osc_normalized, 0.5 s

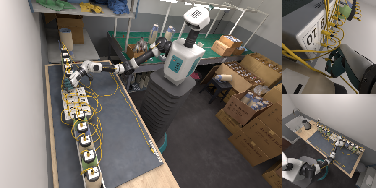R 702 -419 155, 82 -44 -37, 48 88 0, 0, tips 18 38 106, 18 58 108, 7 45 63, -10 43 56, -22 42 51. Base. Camera 952 340 870, -62 -39 -68, -67 71 21

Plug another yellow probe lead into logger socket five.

[-0.024, 0.007, -0.148, 0.056, -0.049, 0.001, 1.00, 0.001, 0.017, -0.008, 0.003, -0.013, -0.008, 0.000, 0.000, 0.000, 0.000, 0.000, 0.000, 0.000, 0.000, 0.000, 0.000, 0.000, 0.000]
